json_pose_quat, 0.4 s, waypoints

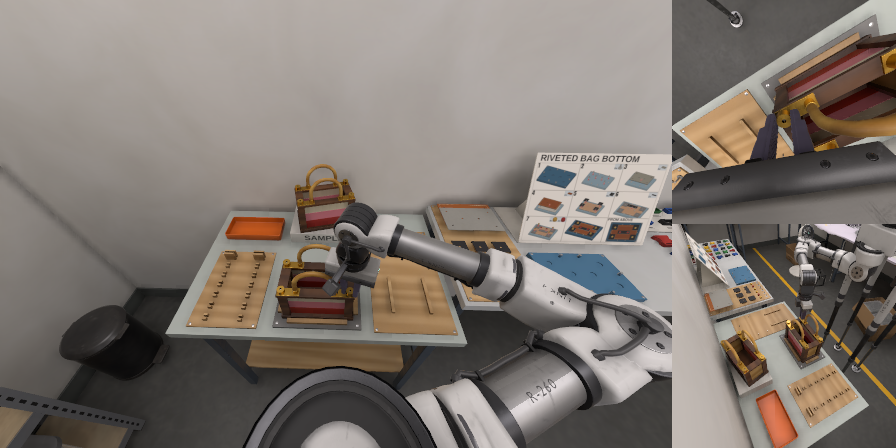R 552 -20 147, 0 1 -100, 28 96 1, 18. Base. Camera 252 3 665, 72 3 -70, 4 -100 0
{"arm": {"position": [0.552, -0.020, 0.147], "rotation": [0.001, 0.142, 0.990, 0.003], "gripper": 0.018}, "base": [0.000, 0.000, 0.000]}

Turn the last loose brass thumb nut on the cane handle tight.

{"arm": {"position": [0.553, -0.021, 0.146], "rotation": [0.000, 0.578, 0.816, 0.002], "gripper": 0.010}}
